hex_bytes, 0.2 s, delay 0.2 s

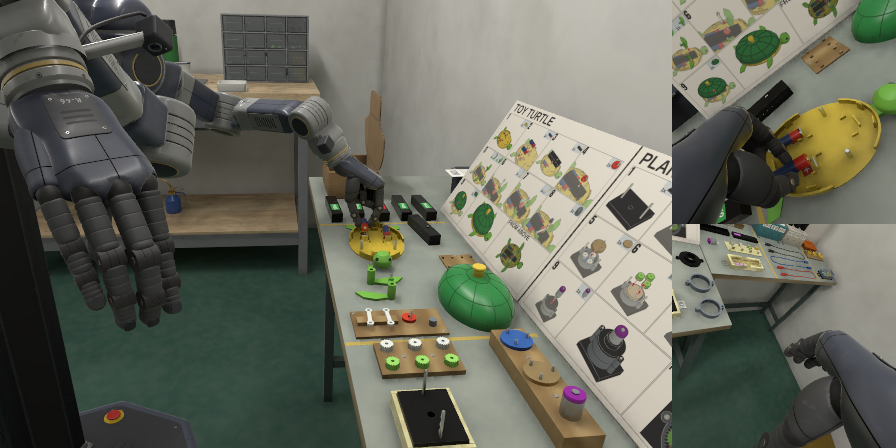R -158 191 351, 0 100 0, 70 0 -71, 96, tips 15 -12 123, 21 106 124, 4 106 125, -13 107 122, -28 104 102. L 69 399 979, 0 99 -10, -100 0 -4, 1, tips 15 -36 124, 16 -60 125, 6 -45 63, -10 -42 56, -22 -41 51. Camera 436, 1 38 92, 100 -3 0

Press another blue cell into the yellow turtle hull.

8008008008008008000008008008008008008008008008008008008008008008007F67FF82B8007F47FFFFF800800800800800800800800800800800800800800800
